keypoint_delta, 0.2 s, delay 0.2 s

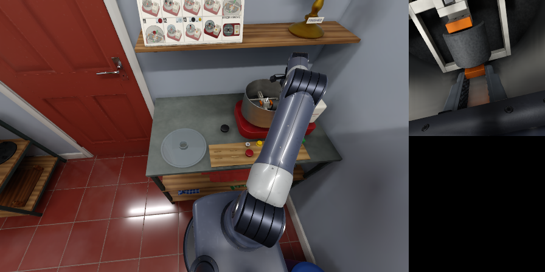R 439 594 655, 16 99 1, -10 0 100, 27. Base. Camera 773, 0 82 57, 100 0 0

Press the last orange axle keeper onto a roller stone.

R500511500498499511501499489
